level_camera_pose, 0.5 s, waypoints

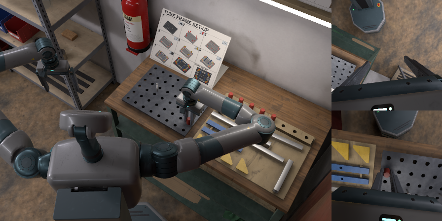R 85 1452 933, 0 100 0, -82 0 57, 23. L -512 1272 1006, 0 100 0, -100 0 -2, 128. Base. Camera 1510, -2 82 56, 100 2 0
R521863483500600500418500557023 L372818502500600500400500498128 B500500500

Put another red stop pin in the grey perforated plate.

R521863483500600500418500557035 L372818501500600500400500498128
